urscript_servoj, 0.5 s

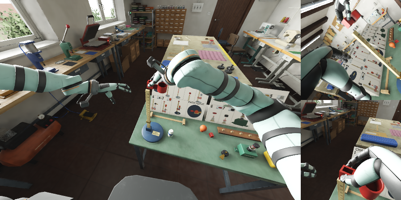R joints 78 32 -46 116 79 -106 143, 455 64 420, 10 63 -77, 99 -16 0, 14, tips 14 26 105, 17 53 105, 4 52 106. L joints -51 137 33 111 -128 -29 -117, 450 213 326, 24 -38 -89, -47 76 -45, 81, tips 13 10 103, 18 -89 104, 3 -89 105. Torso joints 332. Base. Camera 100 14 666, 71 11 -70, 14 -99 -1
servoj([1.3567, 0.5603, -0.8045, 2.0248, 1.3809, -1.8520, 2.4997]) # right
rq_move(210) # right
set_thumb([0.014, 0.026, 0.105]) # right
set_index([0.017, 0.053, 0.105]) # right
set_middle([0.004, 0.052, 0.106]) # right
servoj([-0.8906, 2.3842, 0.5831, 1.9329, -2.2277, -0.5144, -2.0347]) # left
rq_move(0) # left
set_thumb([0.013, 0.010, 0.103]) # left
set_index([0.018, -0.089, 0.104]) # left
set_middle([0.003, -0.089, 0.105]) # left
set_torso([0.332])
set_base([0.000, 0.000, 0.0000])

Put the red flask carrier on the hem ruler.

servoj([1.3511, 0.5060, -0.8344, 1.9828, 1.3119, -1.8263, 2.4957]) # right
rq_move(253) # right
set_thumb([0.014, 0.039, 0.100]) # right
set_index([0.017, 0.045, 0.103]) # right
set_middle([0.004, 0.047, 0.104]) # right
set_base([0.000, 0.000, 0.0001])
